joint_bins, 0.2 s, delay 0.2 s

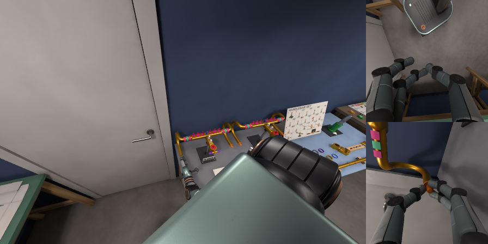R joints -9 -3 48 29 50 144, 437 -291 873, 92 -37 -10, -19 -20 -96, 3, tips 0 -10 146, 12 10 146, -12 11 145. L joints -42 14 128 12 -87 -27, 192 269 943, -2 -2 -100, -81 58 0, 8, tips 0 6 144, 12 -33 146, -12 -5 145. Torso joints 932. Base. Head -38 47. Camera 113 -48 1693, 54 -42 -73, -61 -79 0

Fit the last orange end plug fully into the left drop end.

135 130 120 129 128 130 0 128 129 127 128 128 128 128 126 129 129 127 128 127 127 127 14 128 128 128 128 128 128 128 128 128 128 128 128 128 128 128
